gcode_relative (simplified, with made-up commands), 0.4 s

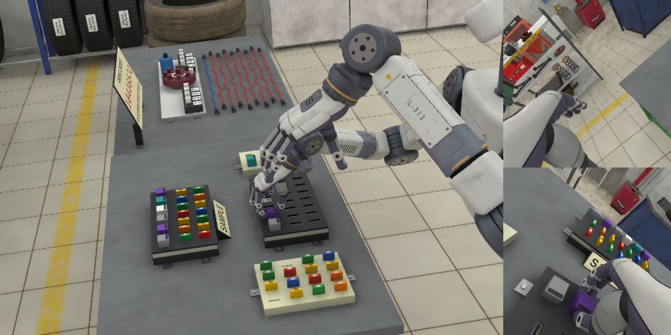R 556 -269 914, 1 1 -100, 100 9 1, 22, tips 15 28 124, 24 65 125, 6 65 125, -10 43 56, -22 42 51. L 497 305 1367, 0 0 -100, -100 0 0, 96, tips 15 12 123, 21 -106 124, 4 -106 125, -13 -107 122, -28 -104 102. Base. Camera 563 1287 1922, 2 -87 -49, -100 3 -8

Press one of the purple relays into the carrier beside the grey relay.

T1 G91 G1 X-0.4 Y0.2 Z-9.7 A0.0 B0.0 C0.0 S6.6
T1 M100 (index) 0.0 0.0 -0.1
T1 M100 (middle) 0.7 -1.2 -0.2
T2 G91 G1 X-5.0 Y2.3 Z-0.4 A-0.1 B-0.2 C0.0 S96.0
